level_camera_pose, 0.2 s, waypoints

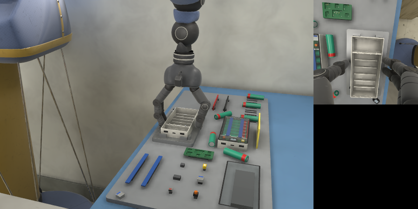R 73 387 876, -2 100 -3, -95 -1 30, 92, tips 0 -57 176, 15 56 178, -15 58 178. Base. Camera 433, 0 36 93, 100 0 0
R518597469498600497405499530092t500500500i500500500m500500500 B500500500

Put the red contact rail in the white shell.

R518596469498600497405499530090t500499500m500497500
